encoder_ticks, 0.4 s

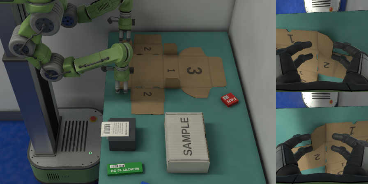R joints 1 -43 64 92 132 151 33, 349 -147 55, -2 23 -97, 3 97 23, 50, tips 18 -34 131, 18 32 131, -18 32 131, -18 -33 130. L joints 1 -33 53 97 119 165 19, 359 148 53, -4 -22 -98, 3 98 -22, 50, tips 18 34 131, 18 -32 130, -18 -32 130, -18 34 130. Torso joints 694. Base. Camera 411 -1394 1355, 1 68 -74, 100 -1 0
2063,1558,2780,3092,3545,3766,2426,50,18,-34,131,18,32,131,-18,32,131,-18,-33,130,2061,1668,2654,3150,3404,3924,2261,50,18,34,131,18,-32,130,-18,-32,130,-18,34,130,694,0,0,2048

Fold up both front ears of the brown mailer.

2012,1571,2805,3065,3582,3792,2481,44,18,-28,131,18,31,130,-18,31,130,-18,-28,131,2015,1625,2764,3064,3509,3878,2366,45,18,29,130,18,-31,130,-18,-31,130,-18,28,130,695,0,0,2048
